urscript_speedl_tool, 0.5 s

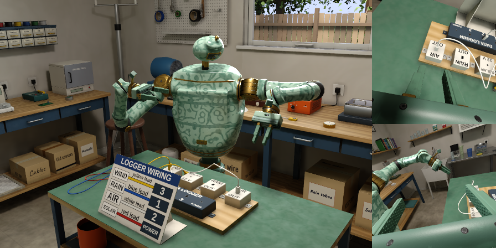R -129 360 1604, 91 9 -41, -42 6 -91, 110. L 278 496 1328, -42 71 -56, -81 -1 59, 32. Base. Camera 1603, -1 30 95, 100 3 0

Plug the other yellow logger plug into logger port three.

speedl(in_tool([0.000, 0.000, 0.001, 0.00, 0.00, 0.00]), a=5) # right
rq_move(0) # right
speedl(in_tool([0.000, -0.001, 0.000, 0.00, 0.00, 0.00]), a=5) # left
rq_move(181) # left
set_base([0.019, 0.132, 0.448])
